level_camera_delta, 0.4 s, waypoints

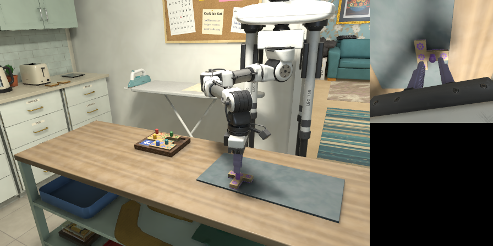R 156 449 784, 1 100 1, -34 1 -94, 30. Base. Camera 518, -2 34 94, 100 5 0

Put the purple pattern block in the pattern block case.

R499524497500501500500 B500500500
